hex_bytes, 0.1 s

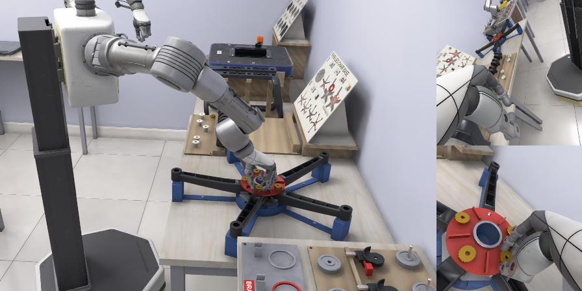R 158 743 1167, -1 100 0, 99 1 17, 16, tips 16 33 134, 26 66 136, 6 66 135, -11 47 60. L -361 527 2118, 0 100 0, -54 0 84, 4, tips 17 -36 122, 19 -66 124, 7 -47 80, -11 -43 71. Base. Camera 1620, 2 46 89, 100 -4 0

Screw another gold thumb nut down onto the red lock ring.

7FE7FF7F4802803AD1FC7800800800800800800800800800800800800802805801800800800F6F800800800800800800800800800800800800800800800
